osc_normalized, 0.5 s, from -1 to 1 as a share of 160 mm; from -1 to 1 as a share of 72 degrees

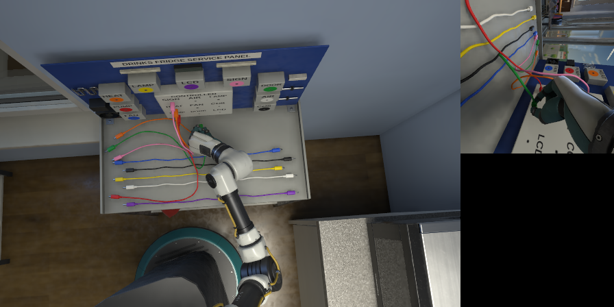R 538 -291 92, 74 -19 -64, 27 96 2, 0, tips 14 37 124, 16 59 126, 6 45 62, -10 43 56, -22 42 51. Base. Camera 236 -290 1270, 17 -6 -98, -32 -95 0

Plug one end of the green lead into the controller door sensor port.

[0.076, -0.003, 0.000, 0.000, 0.003, 0.016, 1.00, -0.015, -0.089, 0.048, -0.015, 0.071, 0.045, 0.000, 0.000, 0.000, 0.000, 0.000, 0.000, 0.000, 0.000, 0.000, 0.000, 0.000, 0.000]
